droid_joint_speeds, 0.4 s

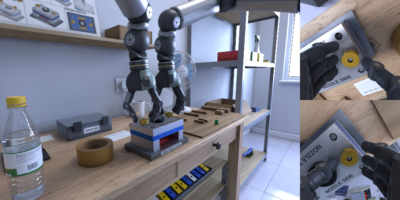R joints 108 5 -118 91 -66 19 -60, 510 -9 881, -4 -4 -100, -58 -81 6, 36, tips 0 -28 145, 23 26 147, 0 26 147, -23 26 146. L joints 106 28 -116 103 -67 12 39, 511 121 882, -3 -6 -100, 58 81 -7, 35, tips 0 27 145, 23 -25 146, 0 -26 147, -23 -26 146. Torso joints 695. Base. Camera 116 492 1017, 69 -70 -15, -71 -70 -2

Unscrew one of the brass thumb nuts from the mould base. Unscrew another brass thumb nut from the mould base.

[-0.16, 0.16, 0.21, -0.02, -0.13, -0.09, 2.03, 0.72, 0.000, 0.000, 0.000, 0.000, 0.000, 0.000, 0.000, 0.000, 0.000, 0.000, 0.000, 0.000, 0.20, -0.22, -0.31, -0.06, 0.18, 0.21, -2.07, 0.72, 0.000, 0.000, 0.000, 0.000, 0.000, 0.000, 0.000, 0.000, 0.000, 0.000, 0.000, 0.000, -0.001, 0.000, 0.000, 0.000]
